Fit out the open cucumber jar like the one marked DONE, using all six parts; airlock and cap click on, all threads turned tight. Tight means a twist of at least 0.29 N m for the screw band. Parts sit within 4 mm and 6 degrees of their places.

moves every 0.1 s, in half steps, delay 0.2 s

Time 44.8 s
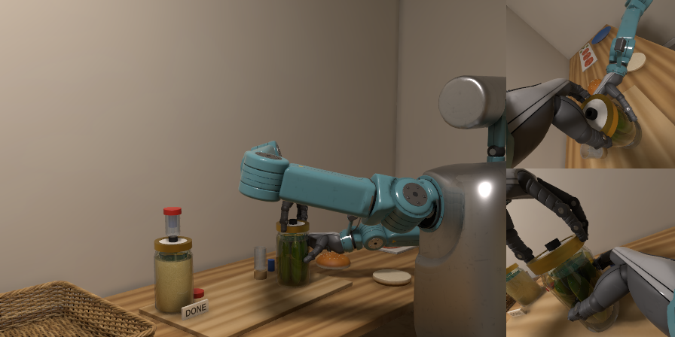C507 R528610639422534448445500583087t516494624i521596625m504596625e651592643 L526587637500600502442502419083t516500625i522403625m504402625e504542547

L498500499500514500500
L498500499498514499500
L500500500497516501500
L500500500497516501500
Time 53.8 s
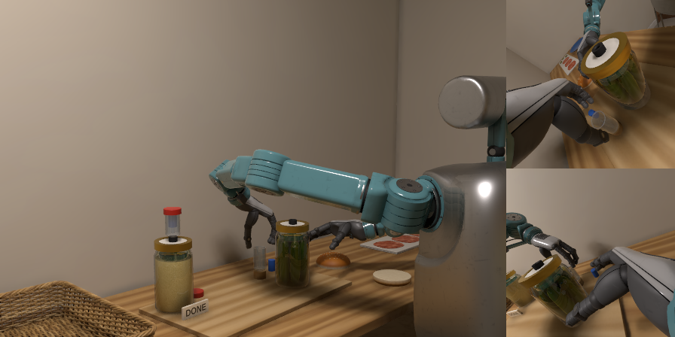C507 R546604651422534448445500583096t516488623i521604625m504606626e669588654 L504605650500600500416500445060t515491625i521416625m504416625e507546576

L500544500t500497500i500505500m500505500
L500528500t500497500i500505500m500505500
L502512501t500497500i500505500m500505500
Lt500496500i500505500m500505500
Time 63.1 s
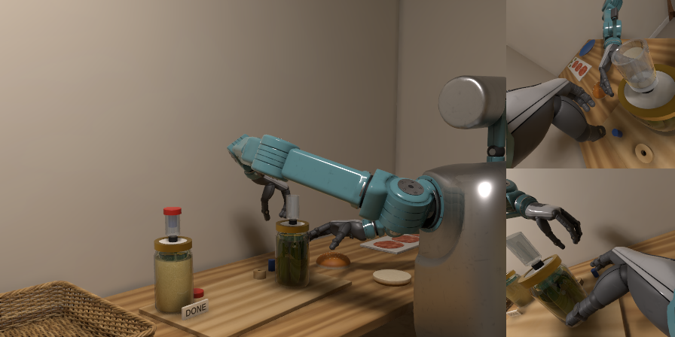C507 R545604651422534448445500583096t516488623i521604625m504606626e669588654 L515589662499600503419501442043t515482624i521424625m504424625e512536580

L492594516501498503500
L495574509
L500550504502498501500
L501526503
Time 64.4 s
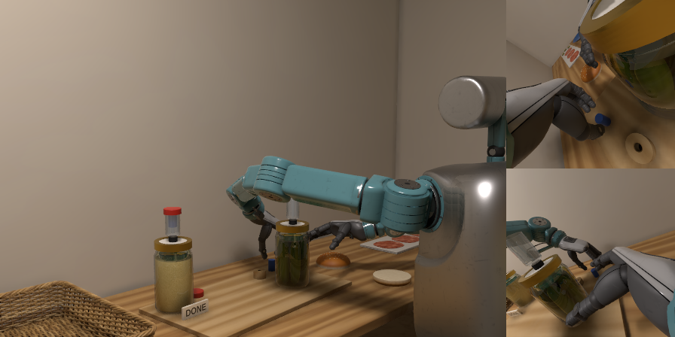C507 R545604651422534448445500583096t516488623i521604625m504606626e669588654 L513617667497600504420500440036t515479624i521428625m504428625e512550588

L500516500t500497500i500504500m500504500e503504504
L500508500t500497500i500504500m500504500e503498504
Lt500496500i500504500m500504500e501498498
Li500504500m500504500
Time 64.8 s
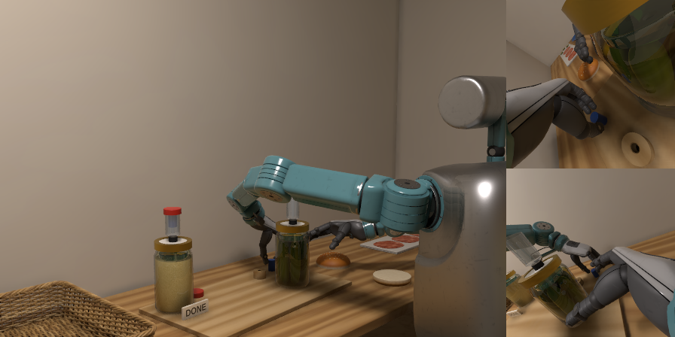C507 R545604651422534448445500583096t516488623i521604625m504606626e669588654 L513620667497600504420500440028t515475624i521432625m505432625e513550590

Lt500496500i500504500m500504500
Lt500496500i500504500m500504500
Lt500496500i500504500m500504500
Lt500496500i500504500m500504500
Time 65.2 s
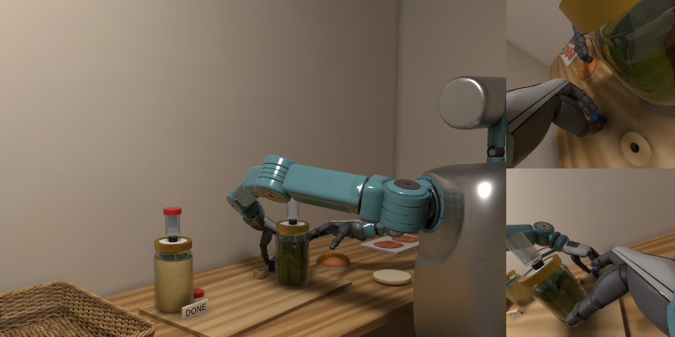C507 R545604651422534448445500583096t516488623i521604625m504606626e669588655 L513620667497600504420500440020t515471624i521437625m505437625e513550590

Lt500501500i500499500m500505500
Lt500497499i500501499m500500499
Lt500492498i500504499m500501499
Lt501489497i500505499
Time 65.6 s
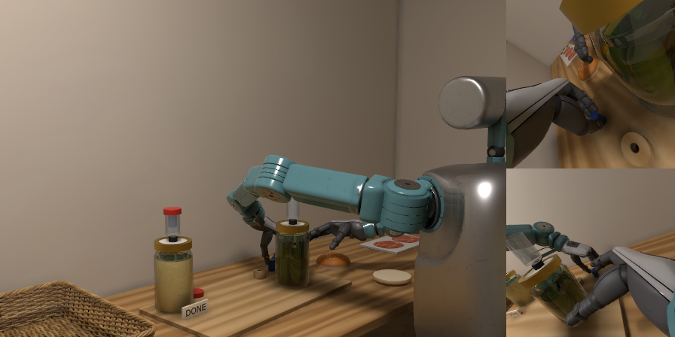C507 R546604651422534448445500583096t516488623i521604625m504606626e669588655 L513620667497600504420500440016t515471625i521439625m504440626e513550590

Lt500493498i500504499
Lt500493498i499505498m500503499
L500492500
L500476500
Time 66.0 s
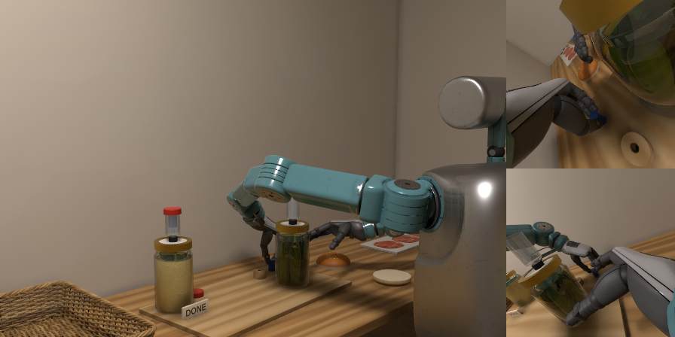C507 R546604651422534448445500583096t516488623i521604625m504606626e669588655 L513620667497600504420500440014t515469624i521439625m504439625e513550590

L501448498
L503418495e495464479
L505396491e496454473
L505388485
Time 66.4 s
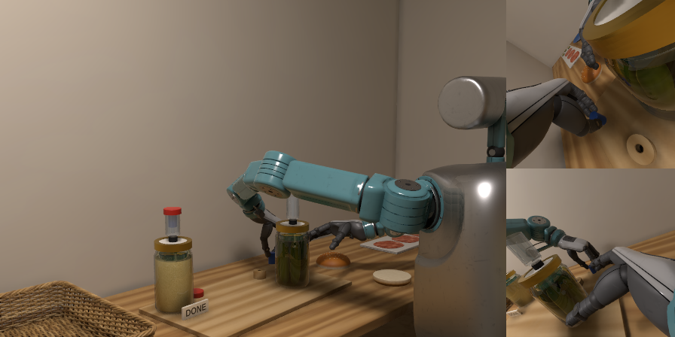C507 R545604651422534448445500583096t516488623i521604625m504606626e669588655 L513610667497600504420500440014t515469624i521439625m504439625e513545587

L509386478
L513388471
L515390465t501493498i500505499e495464457
L518392460t501492498
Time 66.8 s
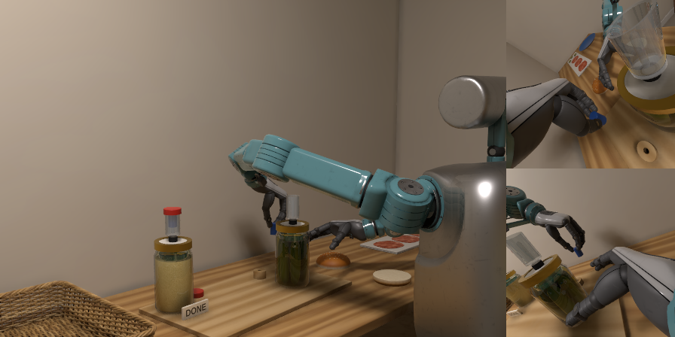C507 R546604651422534448445500583096t516488623i521604625m504606626e669588654 L515589663497600504420500440014t515469624i521439625m504439625e512537582

L520398452m500503499
L524402443t501491498i500506498m500504499
L529412434
L532424424
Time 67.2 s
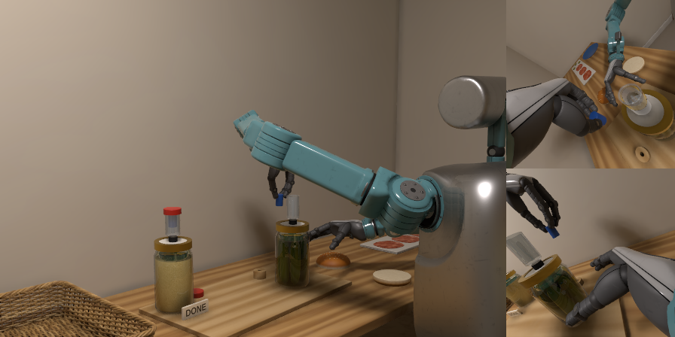C507 R545604651422534448445500583096t516488623i521604625m504606626e669588654 L519567654497600504420500440014t515469624i521439625m504439625e512529573

L528452431t501490497m500503498
L521492450
L514516473
L505516489
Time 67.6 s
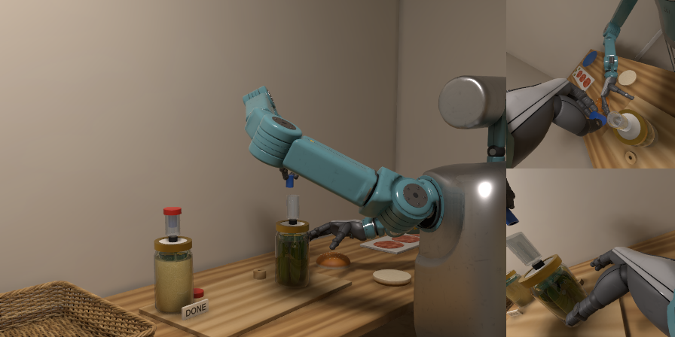C507 R546604650422534448445500583096t516488623i521604625m504606626e669588654 L525554639496600504420500440014t515469624i521440625m504440625e510525559

L501508498
L500506500
hold
hold
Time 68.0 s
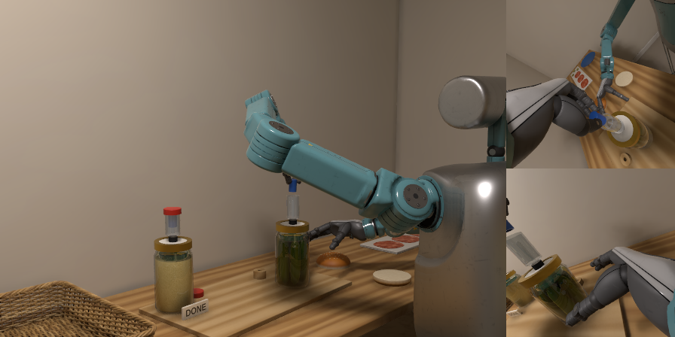C507 R546604651422534448445500583096t516488623i521604625m504606626e669588655 L526557637497600504420500440014t515468624i522439625m504439625e509527555

hold
L499506502496500498500
L497514501491500495500
L498524499
L498530499
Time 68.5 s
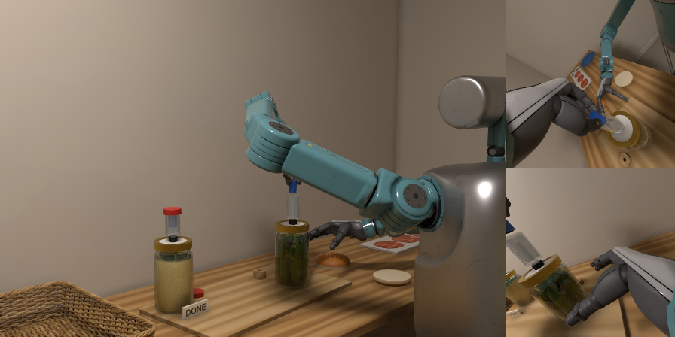C507 R546604651422534448445500583096t516488623i521604625m504606626e669588654 L526558637498600502420500440014t515468624i522439625m504439625e509527557

L501526498
L500518500
hold
hold
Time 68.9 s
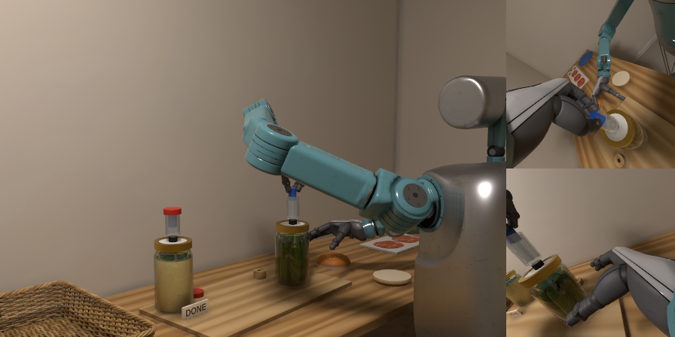C507 R545604651422534448445500583096t516488623i521604625m504606626e669588654 L526563637499600500420499440014t515468624i522439625m504439625e508529556

hold
Lt500496499i500503499m500502499
L500498500t499500500i500501500m500501500
Lt500501500i500499500m500499500
L500498500t500501500i500498500m500498500
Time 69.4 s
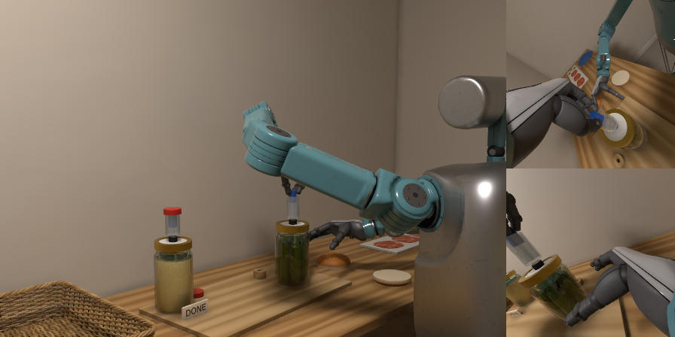C507 R546604651422534448445500583096t516488623i521604625m504606626e669588654 L526564637499600500420499440014t515469624i522439625m504439625e508529556

L500490500t500502500i500497500m500497500
L500484500t500502500i500497500m500497500
L502484501t500508500i500491500m500491500
L500488500t500513500i500487500m500487500
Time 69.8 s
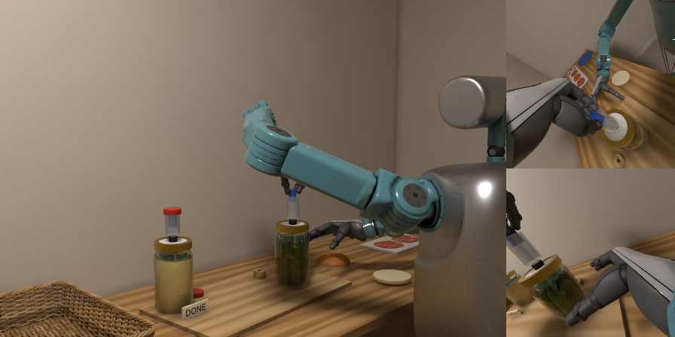C507 R545604651422534448445500583096t516488623i521604625m504606626e669588654 L526563637499600500420499440018t515470624i522437625m504437625e508529556

L500492500t500511500m500488500
L500496500
Li499497500
hold
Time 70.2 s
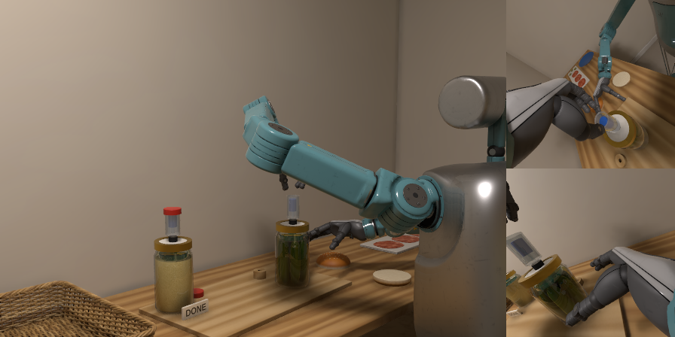C507 R546604651422534448445500583096t516488623i521604625m504606626e669588654 L526560637499600500420499440040t515481624i522426625m504425625e509528556

hold
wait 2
L496484498500494500500t500505500i500495500m500495500
L488470496501488498500t500509500i500491500m500491500
L470472489500478500500
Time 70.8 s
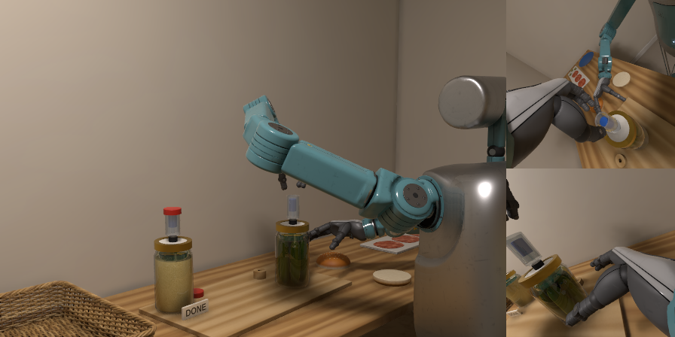C507 R546604651422534448445500583096t516488623i521604625m504606626e669588654 L526560637499600500420499440046t515484624i521423625m504423625e509528557

L448488483500468500500
L437506479500464500500
L437520479500464500500
L443528480500462500500
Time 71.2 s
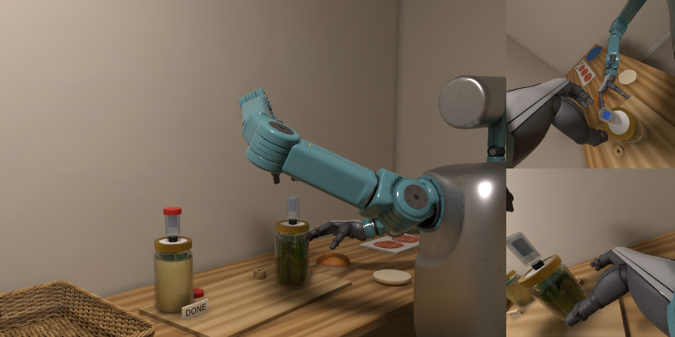C507 R546604651422534448445500583096t516488623i521604625m504606626e669588654 L518555634499600500433500426063t514492624i521414625m504414625e508529551

L446532482500462500500
L450534484500462500500
L452536485500462500500
L455536486500462500500
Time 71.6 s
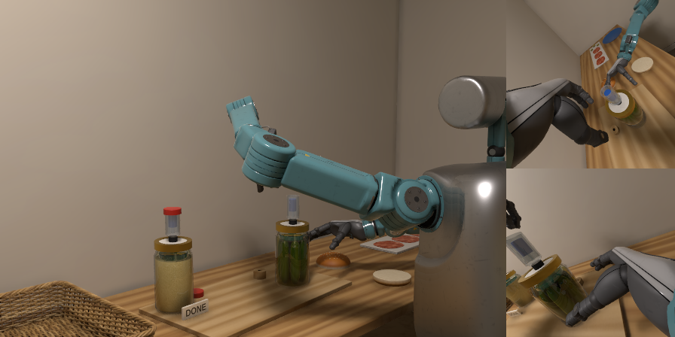C507 R546604651422534448445500583096t516488623i521604625m504606626e669588654 L506561630500600500455500411063t515492624i521414625m504414625e506536543

L456534485500464500500
L458534485500464500500
L458536485500462500500
L458538485499462502500
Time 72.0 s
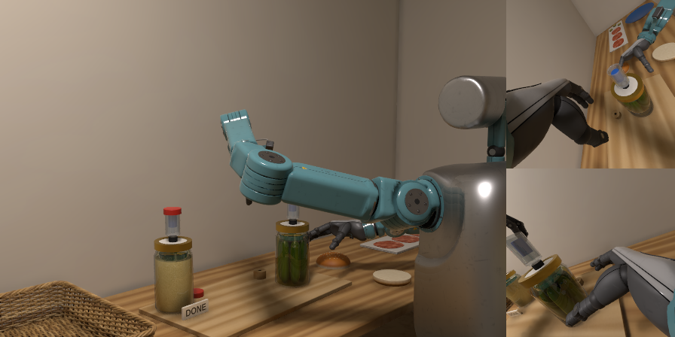C507 R546604651422534448445500583096t516488623i521604625m504606626e669588655 L497569627500600500481500402063t515492624i521414625m504414625e504544537

L460538486501462503500
L462538487500462500500
L462538487500462500500
L462540487500464500500
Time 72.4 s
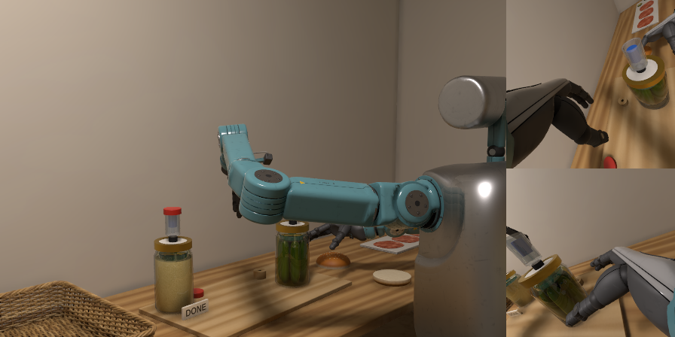C507 R546604651422534448445500583096t516488623i521604625m504606626e669588654 L489576624500600500506500400063t515492624i521414625m504414625e504551535

L462542487500464500500
L462542487500462500500
L462544487499462502500
L464544486499462502500
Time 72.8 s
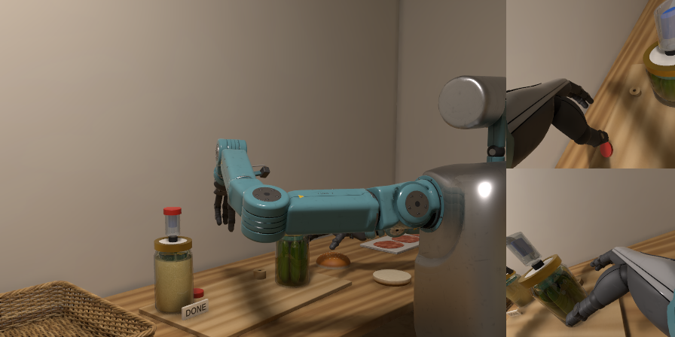C507 R546604651422534448445500583096t516488623i521604625m504606626e669588654 L481584622500600501532500405063t515492624i521414625m504414625e504559532

L463546488500462500500
L463548488500462500500
L463552488500464500500
L463554488500464500500
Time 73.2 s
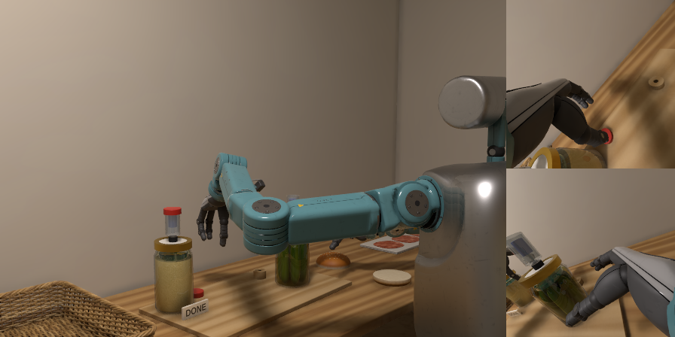C507 R546604651422534448445500583096t516488623i521604625m504606626e669588654 L473594619500600500557500418063t515492624i521414625m504414625e505565531

L466558487500462500500
L470562489500462500500
L473566491499466502500
L482556495501474503500
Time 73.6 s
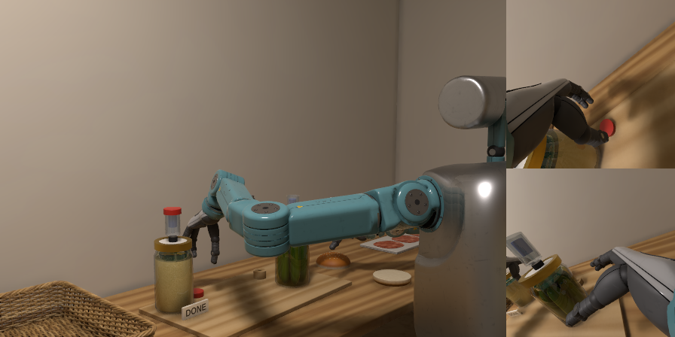C507 R545604651422534448445500583096t516488623i521604625m504606626e669588654 L465605616501600500577500437063t515492624i521414625m504414625e505566531

L490544497502482501500
L496524498500490500500
L500510500
L502502501
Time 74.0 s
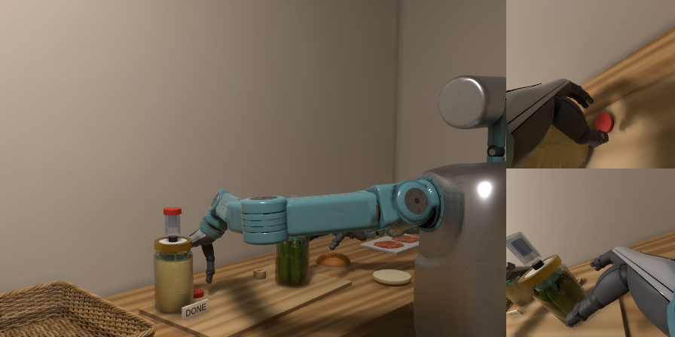C507 R545604651422534448445500583096t516488623i521604625m504606626e669588654 L461617615500600501588501453063t515492624i521414625m504414625e504561533

hold
L500500500
hold
hold
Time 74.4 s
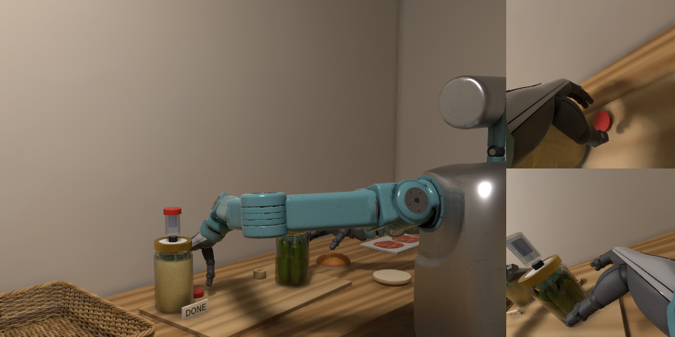C507 R546604651422534448445500583096t516488623i521604625m504606626e669588654 L461618615500600500589500455063t515492624i521414625m504414625e504560534

L498512499t501494500i500505500m500505500
L498522499
L498528499i500505500
L498526499t500495500i500505500m500505500
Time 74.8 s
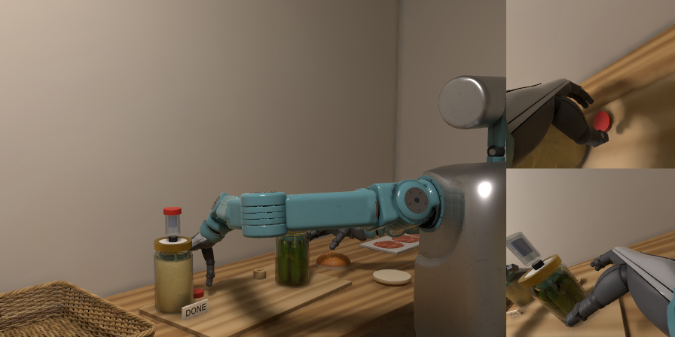C507 R546604651422534448445500583096t516488623i521604625m504606626e669588654 L461619615500600500589500455062t515492624i521415625m504415625e504559534

L500522500t500496500i500505500m500505500
L500516500t500496500i500505500m500505500e499496506
Lt500496500i500505500m500505500e499502502
L500504500t500496500i500505500m500505500
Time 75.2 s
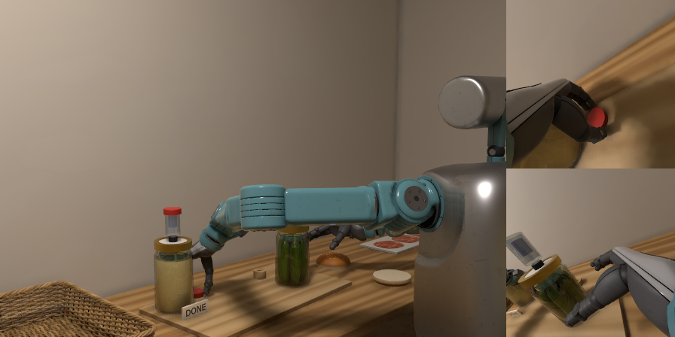C507 R545604651422534448445500583096t516488623i521604625m504606626e669588654 L461625615500600500589500455048t515485624i521421625m504421625e503556536

Li500505500m500505500
Lt500496500i500505500m500505500
Lt500501500i501500500m500505500
Lt500498500i500501500m501500500
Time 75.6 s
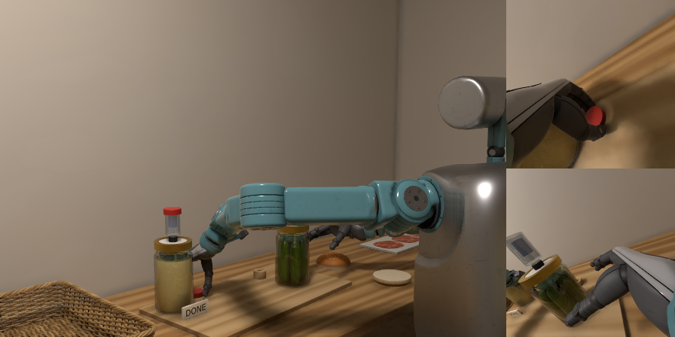C507 R546604651422534448445500583096t516488623i521604625m504606626e669588655 L461626615500600500589500455039t515482624i521427625m504427625e503556536

Lt500493499i500503499m500500499
Lt501488498i500507499m500501499
Lt501487498m500503499
Lt501488498i500508499m500505499
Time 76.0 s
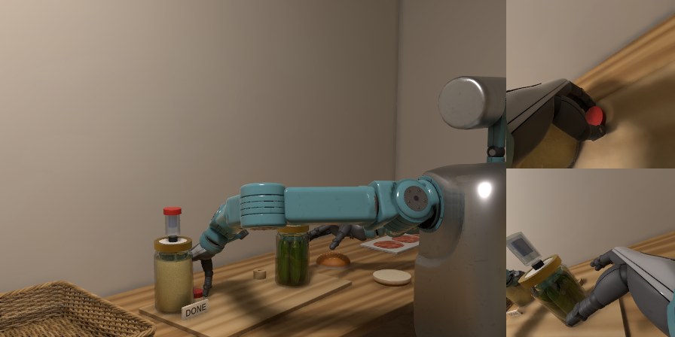C507 R546604651422534448445500583096t516488623i521604625m504606626e669588655 L461626615500600500589500455038t515481624i521428625m504428625e503556536

hold
hold
L500484500
L502464501
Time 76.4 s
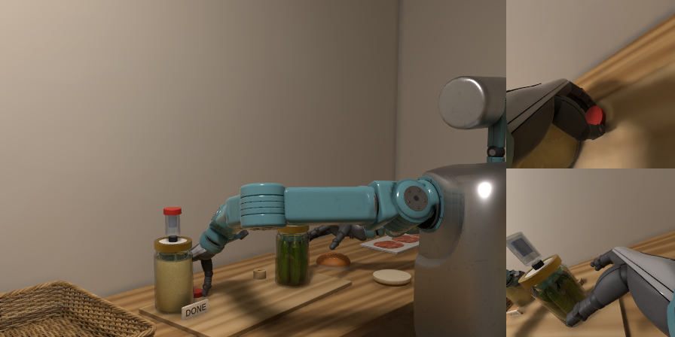C507 R546604651422534448445500583096t516488623i521604625m504606626e669588655 L461626615500600500589500455036t515480624i521429626m504429625e503556536

L511436505
L523414507
L537402512
L546402516
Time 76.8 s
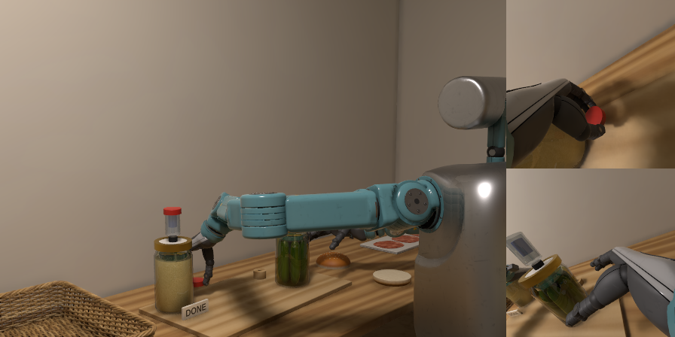C507 R545604651422534448445500583096t516488623i521604625m504606626e669588655 L463613616500600500589500455036t515480624i522429626m504429625e504561533

L555404519
L565410522e498440517
L571414525e503430521
L574420526e506424528
